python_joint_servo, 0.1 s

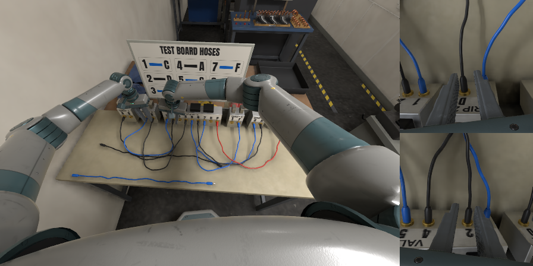R joints 73 3 -98 71 -110 66 -95, 670 100 93, 17 13 -98, 19 97 16, 26. L joints 60 34 -68 72 73 -82 27, 696 249 93, -2 -15 -99, 12 98 -15, 26. Torso joints 900. Base. Head -5 56. Camera 130 -5 762, 55 -5 -83, -9 -100 0
right.servo_j([1.281, 0.054, -1.715, 1.231, -1.926, 1.150, -1.665])
right.gripper.move(0.026)
left.servo_j([1.052, 0.585, -1.194, 1.251, 1.276, -1.429, 0.465])
left.gripper.move(0.026)
torso.move(0.900)
base.move(0.000, 0.000, 0.000)
head.move(-0.087, 0.977)

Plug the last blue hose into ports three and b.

right.servo_j([1.278, 0.139, -1.719, 1.473, -1.990, 1.237, -1.293])
right.gripper.move(0.060)
left.servo_j([1.007, 0.742, -1.182, 1.433, 1.283, -1.428, 0.718])
left.gripper.move(0.060)
